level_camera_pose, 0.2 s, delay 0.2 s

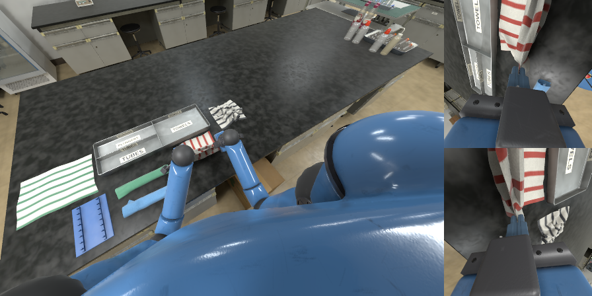R -22 703 450, -25 87 43, -45 -49 75, 3. L -188 642 334, -25 87 42, 44 49 -75, 3. Base. Head -21 59. Camera 1590, 0 86 52, 100 0 0
R495676362475587543455451575003 L453661333475587542544549425003 B500500500 E500500

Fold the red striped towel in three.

R499684356480592533453461579001 L458670325481592533547538421005
